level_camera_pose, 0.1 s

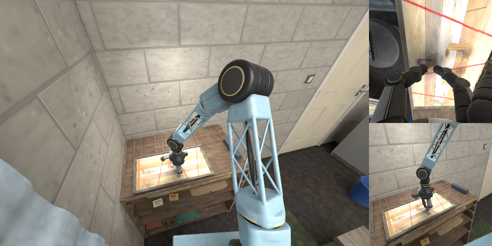R -45 810 551, 0 100 5, -24 -5 97, 14, tips 0 -21 176, 30 125 157, 0 17 178, -30 125 157. Base. Camera 886, 0 61 79, 100 0 0
R489703388500600505476495597014t500500500i500500500m500500500r500500500 B500500500

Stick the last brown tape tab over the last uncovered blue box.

R489704387503600491475510596014t500501500i500499501m500500501
